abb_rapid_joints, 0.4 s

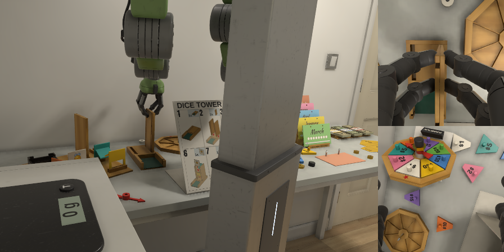R joints 74 -44 74 99 125 141 -117, 174 -531 314, 9 -33 -94, -97 18 -16, 126, tips 18 -74 147, 18 74 147, -18 74 147, -18 -74 147. L joints -48 6 50 44 142 105 -102, 462 -188 171, 22 -10 -97, -45 -89 -1, 3, tips 18 8 146, 18 -11 145, -18 -10 146, -18 9 145. Torso joints 848. Base. Camera -418 687 460, 59 -77 -26, -78 -62 6
T_ROB_R: MoveAbsJ [74.4,-43.8,74.3,98.8,125.3,141.1,-117.2], vmax, fine, tool0;
T_ROB_R: g_MoveTo 126.1;
T_ROB_R: Set_thumb [18.4,-73.9,146.7];
T_ROB_R: Set_index [18.4,73.7,146.7];
T_ROB_R: Set_middle [-18.4,73.7,146.7];
T_ROB_R: Set_ring [-18.4,-73.7,146.7];
T_ROB_L: MoveAbsJ [-47.8,6.2,49.6,43.6,141.6,104.7,-102.4], vmax, fine, tool0;
T_ROB_L: g_MoveTo 2.8;
T_ROB_L: Set_thumb [18.5,7.9,145.6];
T_ROB_L: Set_index [18.4,-10.9,145.5];
T_ROB_L: Set_middle [-18.4,-10.4,145.6];
T_ROB_L: Set_ring [-18.4,8.5,145.3];
Set_torso [847.5];
Set_base [0.0,0.0,0.0];

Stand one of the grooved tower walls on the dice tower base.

T_ROB_R: MoveAbsJ [74.3,-43.8,74.3,98.7,125.3,141.1,-117.2], vmax, fine, tool0;
T_ROB_R: Set_index [18.4,73.6,146.7];
T_ROB_R: Set_middle [-18.4,73.6,146.7];
T_ROB_L: MoveAbsJ [-47.8,6.4,49.0,43.5,142.0,103.9,-102.0], vmax, fine, tool0;
T_ROB_L: g_MoveTo 0.0;
T_ROB_L: Set_thumb [18.4,-25.4,122.5];
T_ROB_L: Set_index [18.4,33.9,110.9];
T_ROB_L: Set_middle [-18.4,34.1,110.4];
T_ROB_L: Set_ring [-18.4,-33.6,113.2];
